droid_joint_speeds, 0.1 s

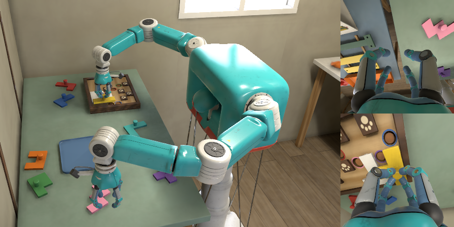R joints 58 80 -64 97 91 -79 1, 447 -441 83, 0 1 -100, 88 47 0, 14, tips 0 -14 122, 14 0 121, 0 14 122, -13 0 121. L joints 79 52 -63 66 -93 96 -29, 577 321 177, 1 1 -100, 52 -85 -1, 45, tips 0 29 123, 29 0 123, 0 -29 123, -29 0 123. Torso joints 474. Base. Camera 696 1074 993, -31 -77 -55, -94 33 6

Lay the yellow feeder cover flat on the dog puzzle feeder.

[0.00, 0.00, 0.00, 0.00, 0.00, 0.00, 0.00, 1.00, 0.000, 0.000, 0.000, 0.000, 0.000, 0.000, 0.000, 0.000, 0.000, 0.000, 0.000, 0.000, 0.00, 0.00, 0.00, 0.00, 0.00, 0.00, 0.00, 0.65, 0.000, 0.000, 0.000, 0.000, 0.000, 0.000, 0.000, 0.000, 0.000, 0.000, 0.000, 0.000, 0.000, 0.000, 0.000, 0.00]
